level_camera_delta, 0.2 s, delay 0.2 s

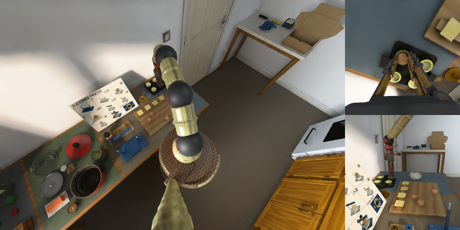R -125 927 818, -1 100 0, -36 -1 -93, 33. Base. Camera 986, 0 90 43, 100 0 0

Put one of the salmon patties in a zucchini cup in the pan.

R500507500501500500514 B500500500
